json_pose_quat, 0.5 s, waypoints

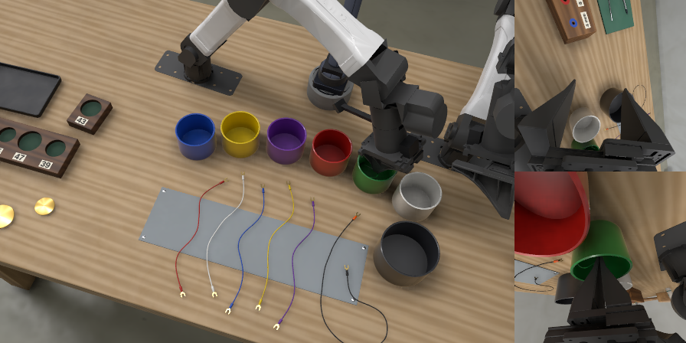R 177 150 45, 14 37 -92, -92 38 1, 2. L 227 376 158, 50 23 -83, 82 -42 38, 75. Camera 720 92 891, -46 -16 -87, -37 93 2
{"right": {"position": [0.177, 0.150, 0.045], "rotation": [0.163, -0.543, 0.815, 0.117], "gripper": 0.002}, "left": {"position": [0.227, 0.376, 0.158], "rotation": [0.049, 0.793, 0.536, 0.285], "gripper": 0.075}}

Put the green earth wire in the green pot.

{"right": {"position": [0.177, 0.150, 0.037], "gripper": 0.001}, "left": {"position": [0.228, 0.375, 0.158], "rotation": [0.049, 0.794, 0.535, 0.285]}}
